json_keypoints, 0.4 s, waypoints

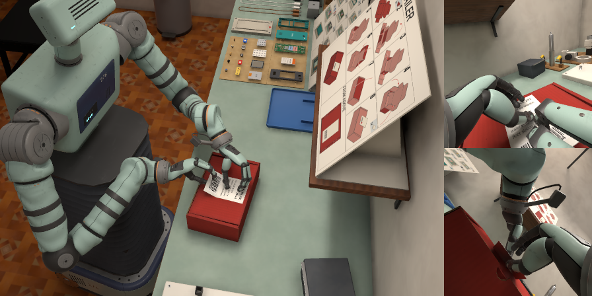R 458 -34 898, 80 16 -58, 52 30 80, 17, tips 10 23 105, 17 52 105, 3 52 105. L 529 -30 889, 17 -59 -79, -98 -1 -20, 21, tips 16 -19 105, 18 -55 106, 3 -51 105. Base. Camera 771 -734 1935, -24 60 -76, 93 36 -1
{"right": {"points": [362.0, -53.6, 967.2, 448.4, -39.7, 883.1, 467.4, -28.7, 912.3], "thumb": [10.3, 22.5, 104.5], "index": [17.4, 51.6, 105.1], "middle": [3.5, 51.8, 105.1]}, "left": {"points": [509.0, 41.2, 983.2, 508.9, -30.3, 884.7, 549.3, -29.8, 892.9], "thumb": [16.1, -19.0, 104.9], "index": [17.8, -54.8, 105.5], "middle": [3.1, -50.8, 104.5]}, "base": [0.0, 0.0, 0.000]}

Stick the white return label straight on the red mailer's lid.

{"right": {"points": [345.9, -91.2, 985.1, 432.8, -76.8, 901.9, 450.2, -66.9, 928.4], "thumb": [12.4, 26.2, 104.2], "index": [17.3, 50.4, 104.7], "middle": [2.6, 51.2, 104.9]}, "left": {"points": [511.6, 39.2, 976.2, 509.7, -30.6, 876.1, 553.4, -30.1, 884.8], "thumb": [2.0, -19.1, 104.1], "index": [17.6, -54.8, 105.2], "middle": [3.2, -56.9, 106.8]}, "base": [-0.1, -0.1, 0.000]}
